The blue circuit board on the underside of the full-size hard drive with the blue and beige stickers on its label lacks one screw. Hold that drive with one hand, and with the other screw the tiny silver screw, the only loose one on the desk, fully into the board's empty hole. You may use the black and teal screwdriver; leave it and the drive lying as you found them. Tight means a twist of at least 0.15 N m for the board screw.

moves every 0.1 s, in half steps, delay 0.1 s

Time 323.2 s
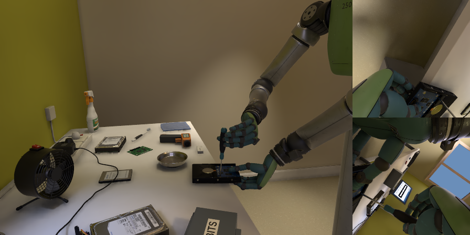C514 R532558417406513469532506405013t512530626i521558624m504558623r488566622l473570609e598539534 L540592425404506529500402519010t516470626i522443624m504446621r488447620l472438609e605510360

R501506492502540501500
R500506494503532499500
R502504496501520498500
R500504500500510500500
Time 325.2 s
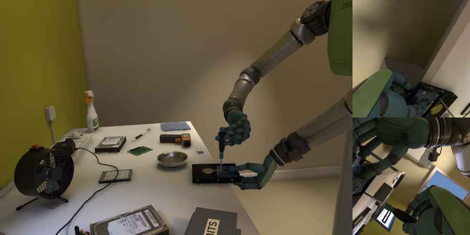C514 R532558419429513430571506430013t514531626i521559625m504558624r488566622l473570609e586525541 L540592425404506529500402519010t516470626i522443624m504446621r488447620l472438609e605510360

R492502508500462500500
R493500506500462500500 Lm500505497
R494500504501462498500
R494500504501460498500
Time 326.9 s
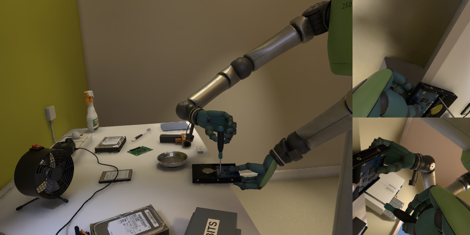C514 R531559420497513401600506498013t514531626i521559625m504558624r488566622l473570609e567513512 L540592425404506529500402518010t516470626i522444624m504446621r488447620l472438609e605510360

R502506501500512500500
R504508500500516500500
R506508500500526500500
R509508499501538498500
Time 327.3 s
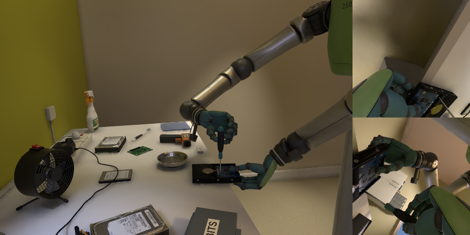C514 R531559420488512401599506489013t514531626i521559625m504558624r488566622l473570609e569515518 L540592425404506529500402518010t516470626i522443624m504446621r488447620l472438609e605510360

R511508500502542501500
R512508498502544501500
R509506495500546500500
R507506494500548500500
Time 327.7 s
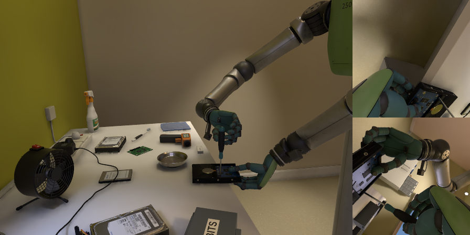C514 R532559419460513409592507461013t513530626i521558624m503558624r488566622l473570609e576519533 L540592425404506529500402518010t516470626i522443624m504446621r488447620l472438609e605510360

R507506494500546500500
R507506494500546500500
R508506492500548500500
R507506490500548500500
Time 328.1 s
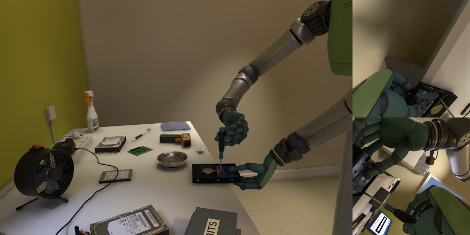C514 R532558418432513428573506432013t513530626i521558624m504558624r488566622l473570609e584524540 L540592425404506529500402518010t516470626i522443624m504446621r488447620l472438609e605510360

R507506490500546500500
R507506490500546500500 Lm501504498
R505506489500548500500
R505506489500548500500
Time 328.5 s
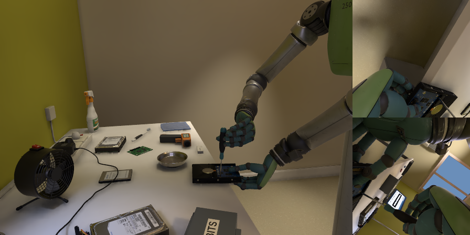C514 R532558417412513455546506411013t513530626i521558624m504558623r488566622l473570609e594535537 L540592425404506529500402519010t516470626i522443624m504446621r488447620l472438609e605510360

R505506489502546501500 Lm500505498
R502506490502542501500
R500504494500532500500
R499504497500522500500
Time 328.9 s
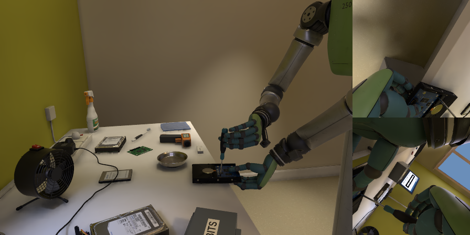C514 R532559416402513486515506401013t512530626i521558624m504558623r488566622l473570609e609547523 L540592425404506529500402518010t516470626i522443624m504446621r488447620l472438609e605510360

hold
hold
hold
R501502503501490498500
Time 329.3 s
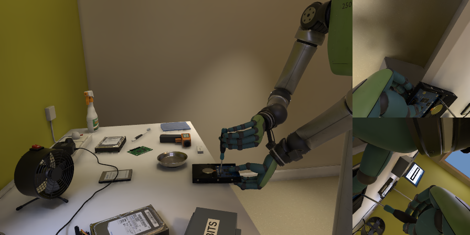C514 R532559416401512495505506400013t513530626i521558624m504558623r488566622l473570609e613550519 L540592425404506529500402518010t516470626i522443624m504446621r488447620l472438609e605510360

R500500506501480498500
R497498507500480500500
R498500504500484500500
R498500506500478500500
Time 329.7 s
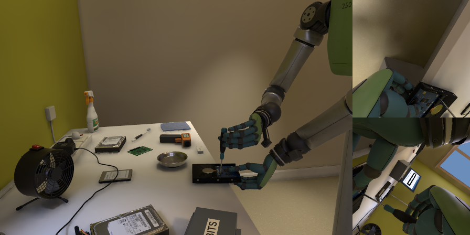C514 R532558417402513484517506402013t513530626i521558624m504558623r488566622l473570609e608546525 L540592425404506529500402518010t516470626i522443624m504446621r488447620l472438609e605510360

R499500508500470500500
R495500511500464500500
R495500511500462500500
R493500510500462500500 Lm500505497
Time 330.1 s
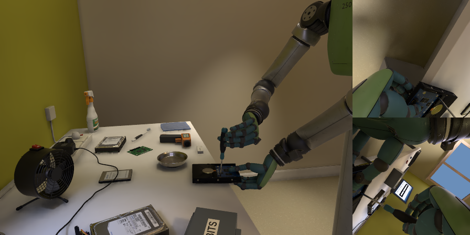C514 R533558417408513464537507407013t513530626i521558624m504558623r488566622l473570609e598539534 L540592425404506529500402518010t516470626i522443624m504446621r488447620l472438609e605510360

R493498510501462498500
R492498510501462498500
R492500510500462500500
R494500508500462500500
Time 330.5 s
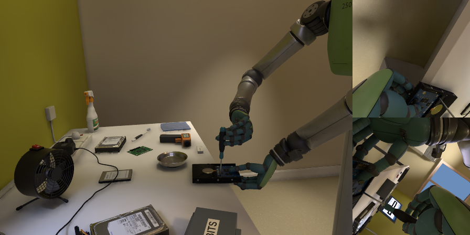C514 R532558418422513439562507422013t514530626i521558624m504558624r488566622l473570609e587527540 L540592425404506529500402518010t516470626i522444624m504446621r488447620l472438609e605510360

R493500510500460500500
R492500508500460500500
R493500506501462498500
R494500504501462498500
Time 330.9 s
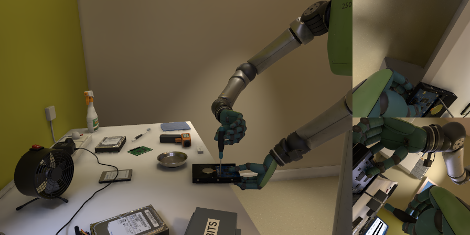C514 R532558420443513419582506444013t514530626i521558624m504558624r488566622l473570609e579520539 L540592425404506529500402519010t516470626i522444624m504446621r488447620l472438609e605510360

R492500503500462500500
R492500503500462500500
R493500501500462500500
R492500499500462500500
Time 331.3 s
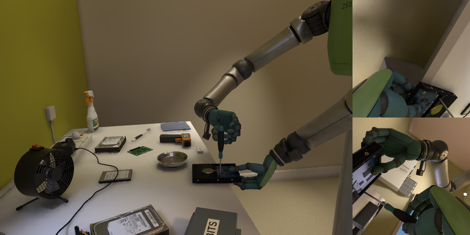C514 R531558420469513406595506470013t514530626i521558624m504558624r488566622l473570609e573516530 L540592425404506529500402518010t516470626i522443624m504446621r488447620l472438609e605510360

R492500499500466500500
R494500500502474501500
R496500498502484501500
R499500497500492500500
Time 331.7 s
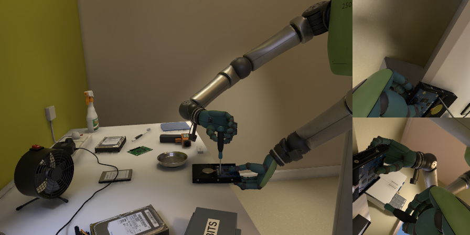C514 R531559420494513401600506494013t514530626i521558624m504558624r488566622l473570609e567513515 L540592425404506529500402518010t516470626i522444624m504446621r488447620l472438609e605510360

hold
hold
hold
R500502500500504500500
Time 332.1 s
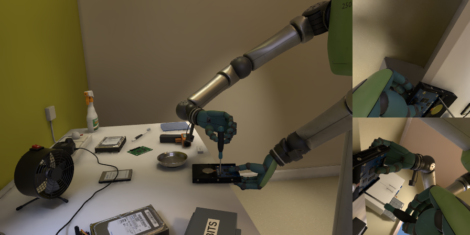C514 R531559420497513401600506498013t514530626i521558624m504558624r488566622l473570609e567513512 L540592425404506529500402518010t516470626i522444624m504446621r488447620l472438609e605510360

R502506501500508500500
R502508501500512500500
R504508500500516500500
R506508500500526500500
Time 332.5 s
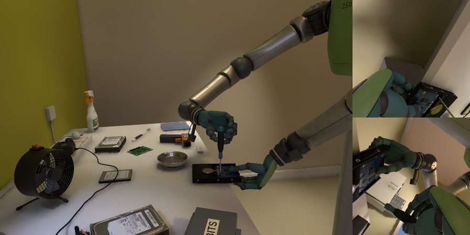C514 R531559420492512401600507493013t514530626i521558624m504558624r488566622l473570609e568513516 L540592425404506529500402519010t516470626i522443624m504446621r488447620l472438609e605510360

R508508501500538500500
R511508500501544498500
R510508498501546498500
R509508495500546500500 Li499510496
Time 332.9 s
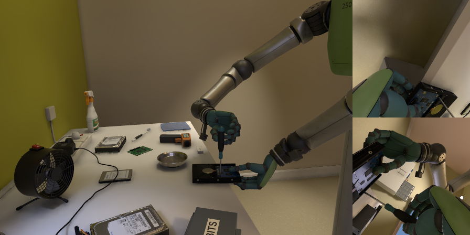C514 R531559420467512406595506468013t513530626i521558624m503558624r488566622l473570609e573517530 L540592425404506529500402519010t516470626i522443624m504446621r488447620l472438609e605510360

R509506495502546501500
R507506494502546501500
R505506493500546500500
R508506492500548500500
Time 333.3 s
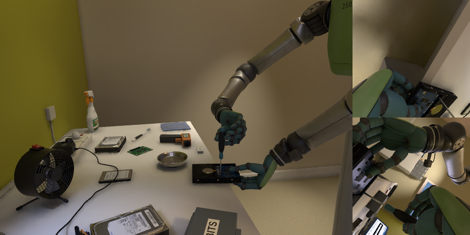C514 R532558419438513422579506438013t513530626i521558624m504558623r488566622l473570609e581522539 L540592425404506529500402518010t516470626i523444624m504446621r488447620l472438609e605510360

R508506490500546500500
R507506490500546500500
R507506490500548500500
R507506490500548500500
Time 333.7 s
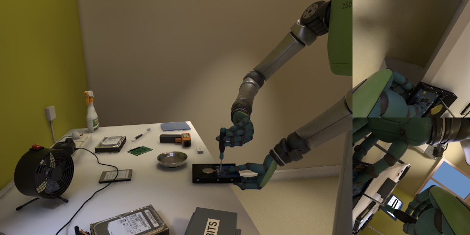C514 R532558417416513448553506416013t513530626i521558624m504558623r488566622l473570609e591532538 L540592425404506529500402518010t516470626i523444624m504446621r488447620l472438609e605510360

R505506489500546500500
R502506490502546501500
R502506490502544501500 Lm501504498
R500506494500532500500
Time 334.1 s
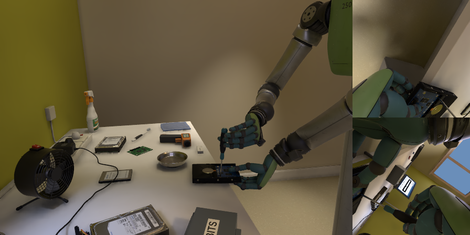C514 R532559416403513479522506403013t512530626i521558624m504558623r488566622l473570609e606545527 L540592425404506529500402518010t516470626i523444624m504446621r488447620l472438609e605510360

R499506497500522500500 Lm500504498
hold
hold
hold
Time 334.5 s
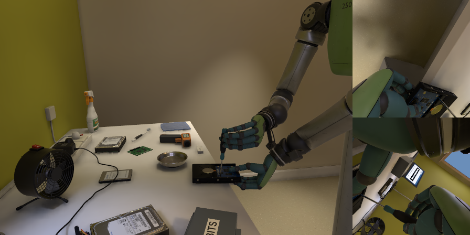C514 R532559416401512495506506400013t512530626i521558624m504558623r488566622l473570609e615550518 L540592425404506529500402518010t516470626i523444624m504446621r488447620l472438609e605510360

hold
R501502503501490498500
R500498506501480498500
R497498507500480500500 Li498510496
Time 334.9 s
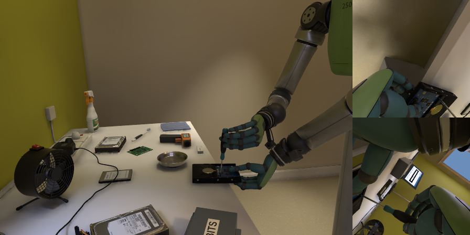C514 R533559416401513490511506401013t513530626i521558624m504558623r488566622l473570609e613550519 L540592425404506529500402518010t516470626i523444624m504446621r488447620l472438609e605510360

R498500504500484500500
R500500506500478500500 Lt500478494
R498500510500468500500
R495500511500464500500
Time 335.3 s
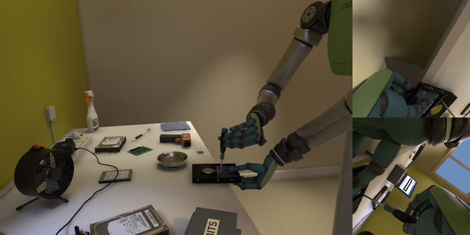C514 R533558417404513473527507404013t513530626i521558624m504558623r488566622l473570609e605544528 L540592425404506529500402518010t516470626i522444624m504446621r488447620l472438609e605510360

R493500510500464500500 Lt500478493
R493500510500462500500
R493498510500460500500
R492498510501462498500
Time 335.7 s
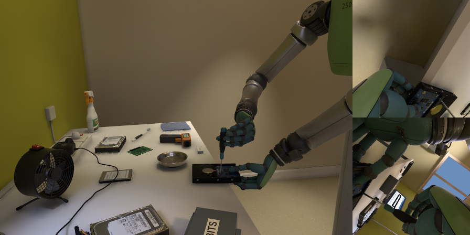C514 R532558418416512447554507416013t514530626i521558624m504558624r488566622l473570609e593533538 L540592425404506529500402519010t516470626i522444624m504446621r488447620l472438609e605510360

R492500510501462498500
R492500510500462500500
R493500510500462500500
R494500508500462500500
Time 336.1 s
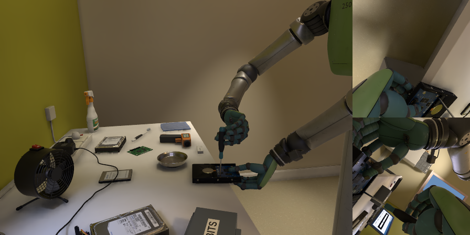C514 R532558419434513426575507435013t514530626i521558624m504558624r488566622l473570609e582522540 L540592425404506529500402519010t516470626i522444624m504446621r488447620l472438609e605510360

R493500506501462498500
R492500503501460498500
R492500503500462500500
R492500503500462500500
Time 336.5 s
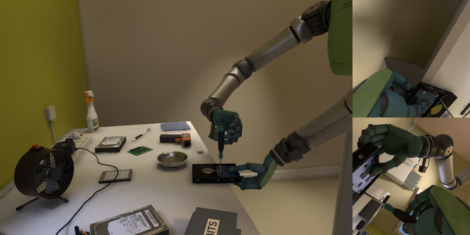C514 R532558420459513410591506460013t514530626i521558624m504558624r488566622l473570609e575516535 L540592425404506529500402519010t516470626i522444624m504446621r488447620l472438609e605510360

R493500501500462500500
R492500499500464500500
R492500499500466500500
R494500500502474501500
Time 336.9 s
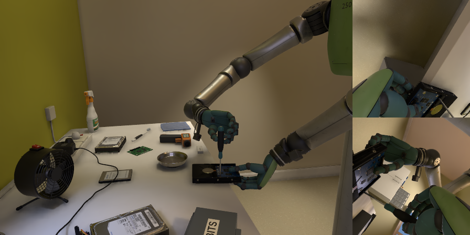C514 R531559420486513402599506487013t514530626i521558624m504558624r488566622l473570609e569513522 L540592425404506529500402519010t516470626i522444624m504446621r488447620l472438609e605510360

R494500498502484501500
R498500499500492500500
hold
hold
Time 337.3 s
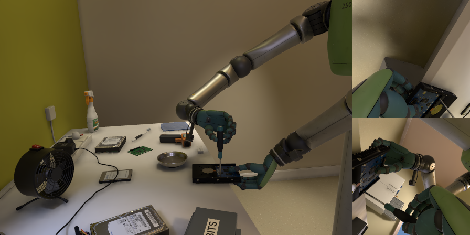C514 R531559420497513401600506498013t514530626i521558624m504558624r488566622l473570609e566512512 L540592425404506529500402519010t516470626i522444624m504446621r488447620l472438609e605510360

hold
R500504500500504500500
R503508499500508500500
R503510499500512500500
R504510502500516500500
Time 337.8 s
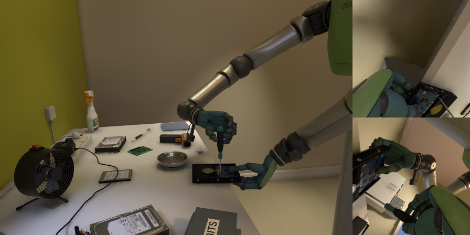C514 R531559420494513401600506495013t514530626i521558624m504558624r488566622l473570609e567512514 L540592425404506529500402519010t516470626i522443624m504446621r488447620l472438609e605510360

R506510500500526500500
R509510499502538501500
R509510499502544501500
R509508499500544500500 Lt499478494
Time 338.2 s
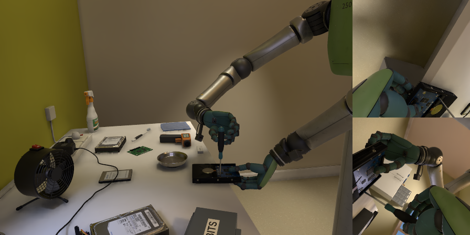C514 R531559419475512404597506476013t513530626i521558624m503558624r488566622l473570609e571515526 L540592425404506529500402519010t516470626i522443624m504446621r488447620l472438609e605510360

R510508498500546500500
R508508497500548500500
R507508494500546500500
R506508492500546500500
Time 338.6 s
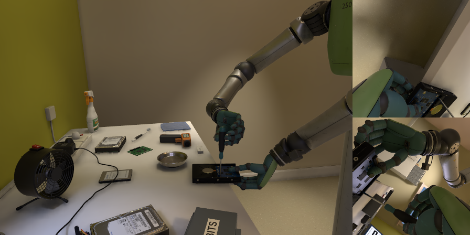C514 R532559419445512418583506445013t513530626i521558624m503558623r488566622l473570609e579520538 L540592425404506529500402519010t516470626i522443624m504446621r488447620l472438609e605510360

R505508493500548500500
R506508492500548500500
R507508490502546501500
R507508490503546499500 Lt499478493
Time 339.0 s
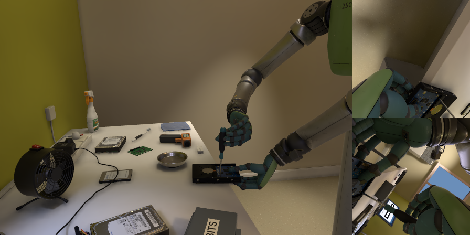C514 R532559418420512441560506420013t513530626i521558624m503558623r488566622l473570609e589529539 L540592425404506529500402519010t516470626i522443624m504446621r488447620l472438609e605510359

R506508492501548498500
R504508491500548500500
R502508490500546500500
R499506491500542500500
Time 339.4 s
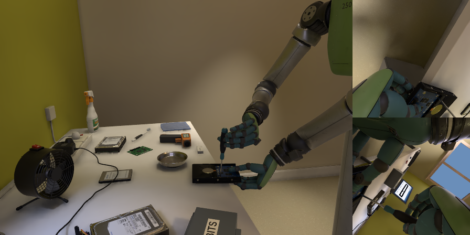C514 R533559417405513471530506405013t512530626i521558624m504558623r488566622l473570609e604543530 L540592425404506529500402518010t516470626i522443624m504446621r488447620l472438609e605510359

R500506494500534500500
R501506498500522500500
R500506500501512498500
hold
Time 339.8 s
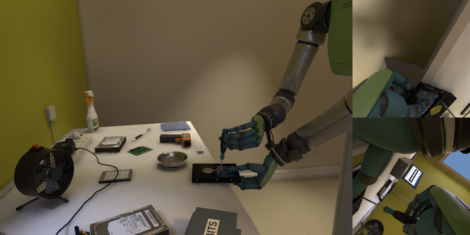C514 R533559416401512493507506400013t512529626i521556624m504557622r488566622l473570609e618551517 L540592425404506529500402518010t516470626i522443624m504446621r488447620l472438609e605510360

hold
hold
R497506501500508500500
R498508499500514500500e535512463
